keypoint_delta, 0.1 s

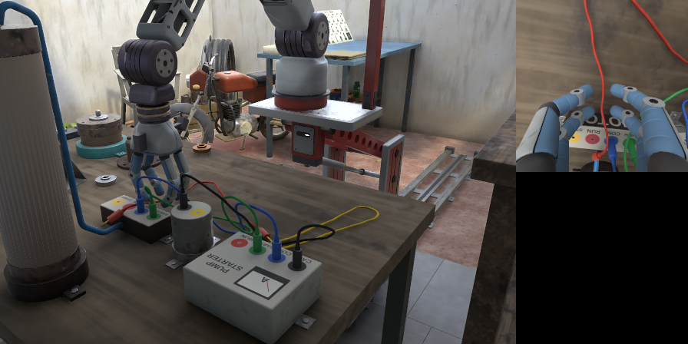R -189 359 776, 1 100 0, 89 -1 -46, 24, tips 18 -20 146, 18 20 147, -18 20 146, -18 -20 146. Camera 395, 0 38 93, 100 1 0

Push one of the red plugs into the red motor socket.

R500512500508501495492501503t500505500i500495500m500496500r500504500
